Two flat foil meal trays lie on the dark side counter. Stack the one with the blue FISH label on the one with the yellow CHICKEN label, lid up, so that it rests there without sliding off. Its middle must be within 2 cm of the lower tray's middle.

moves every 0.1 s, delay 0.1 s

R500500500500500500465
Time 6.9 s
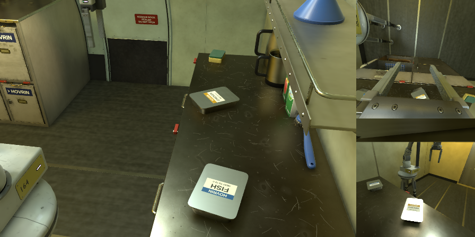C534 R432590494500600500515500599080e400521415

R507504491498499500500
R518509477494496499500
R529514464490494498500
R533516457488493497500
R535517455487493497500
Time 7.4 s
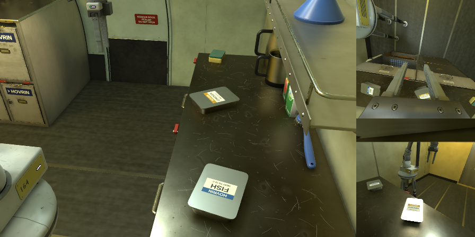C534 R440594484502600491509509599045e402521414

R536517455487493497500
R537517454487493497500
R536517454487493497500
R536516454487492497500
R536516456486492497500
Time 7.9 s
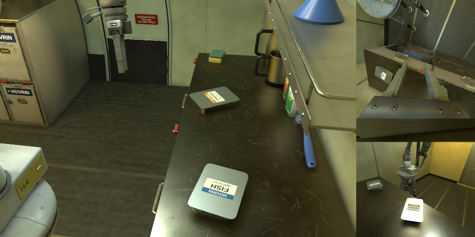C534 R459603461510595470498531595045e406521412

R536516456486492497500
R536517455486493497500
R536516456487493497500
R536515456487492497500
R536516456486492497500
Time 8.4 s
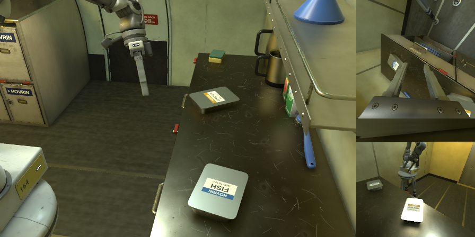C534 R478611438520584450488553584045e412523412

R536516456486492497500
R537515456487492496500
R536515455487492496500
R536515456487492497500
R536515457487492497500
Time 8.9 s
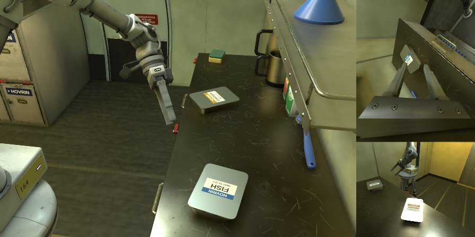C534 R496619416532569435481572567045e418527414

R537515457487492497500
R536515457487493497500
R536516457487493497500
R536515457487492497500
R533513462489493497500
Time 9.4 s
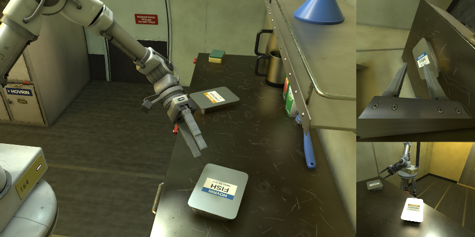C534 R515627394544551426477586546045e428535417

R529511467491494497500
R520508478494496498500
R509504490
R502500498499499500500
R500499500
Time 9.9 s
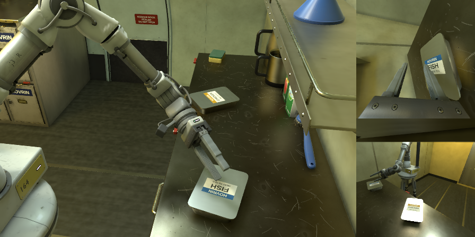C534 R526632382551541424477591534045e436543419

hold
R500502500
R501507499
R502510498
R502508497
R502505497
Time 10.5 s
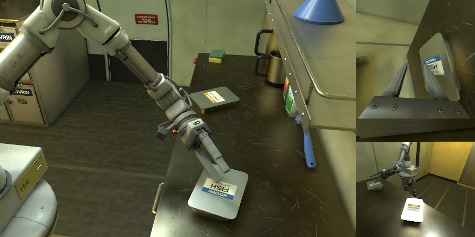C534 R526634382551541424477591534045e437545420

R501501499
R499500501
R494500508500499500500
R489501516500497500500
R483501525500495500500
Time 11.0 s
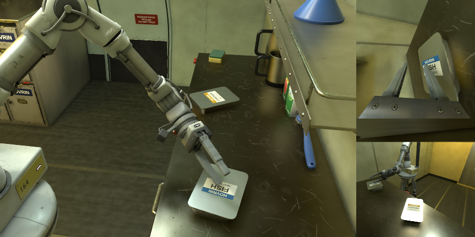C534 R526635382552541425477591534045e437545420

R478501532500493500500
R475501536500493500500
R475500537500493500500
R475501537500493500500
R474501537500493500500
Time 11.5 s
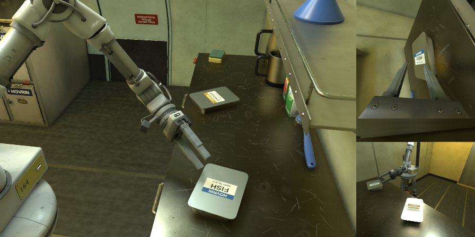C534 R515635398560541431473591531045e427541425

R475501536500493500500
R476501534500493500500
R480501528500494500500
R487501519500496500500
R494501509
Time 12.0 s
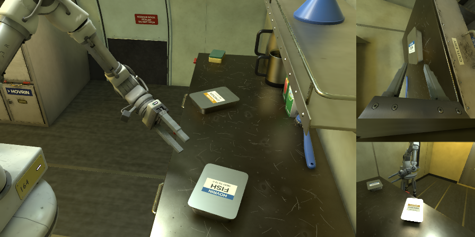C534 R502636415568541439470591527045e418539430

hold
R500500500
hold
hold
R505497493500501500500
R513494482500504500500
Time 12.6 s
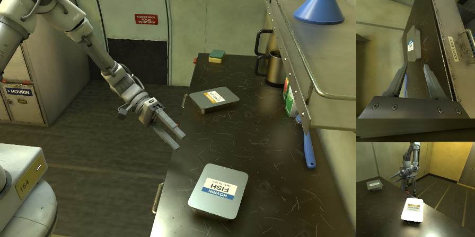C534 R501636417569541440469591527045e417539431

R522492468500506500500
R528491459500508500500
R532492454500509500500
R533496453500509500500
R532499454500509500500
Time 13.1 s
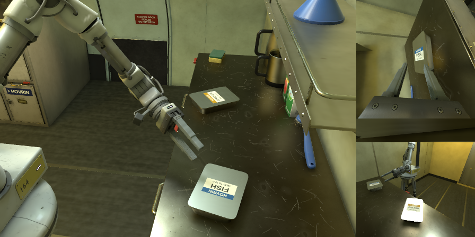C534 R514632399560541432473591531045e424539425

R530500456500509500500
R524503464500507500500
R516508477500504500500
R508512489500502500500
R504514495
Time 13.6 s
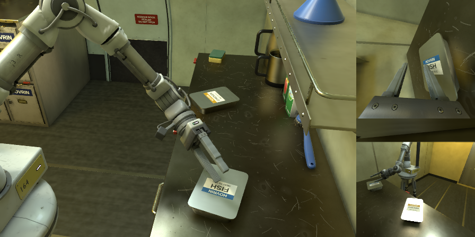C534 R526634382552541425477591534045e436544420

R501510498
R500505499
hold
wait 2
R500501501
hold
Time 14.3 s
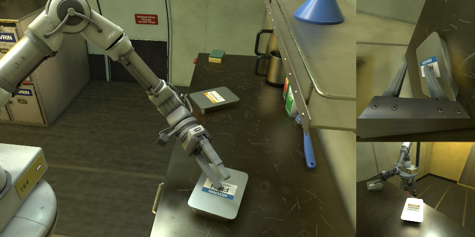C534 R526637381551541425477591534045e438547421

R500502500
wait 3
R500501500
R500502500
R497502504
R492502511500498500500
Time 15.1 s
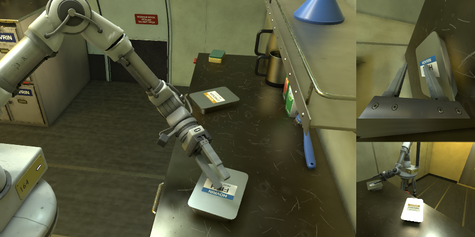C534 R526638381552541425477591534044e438548421

R485502521500496500500
R480502530500494500500
R476502535500493500500
R474502538500493500500
R474502538501492501500
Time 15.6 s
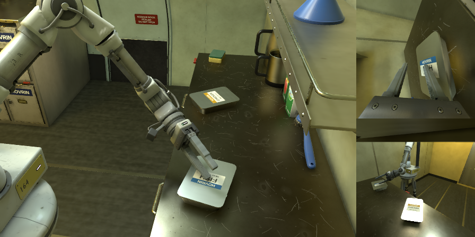C534 R519638392557540428475592531044e432545425

R474502539501492501500
R474502538500493500500
R475502538500493500500
R477502534500493501500
R482502524500495501500
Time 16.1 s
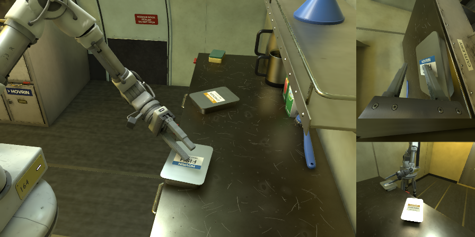C534 R506638410566540436472592528044e421542431

R489502516501497501500
hold
hold
R499499500500499500500
R493492502499496497500
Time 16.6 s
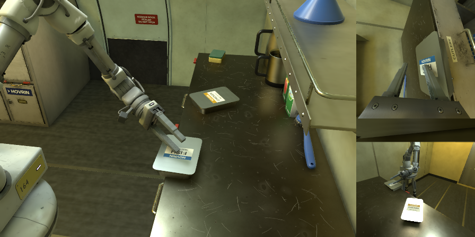C534 R501638417569541440469591527044e417540432

R485485504497493494500
R476486507496489492500
R470493508495487490500
R466498509494486489500
R467502509494485489500
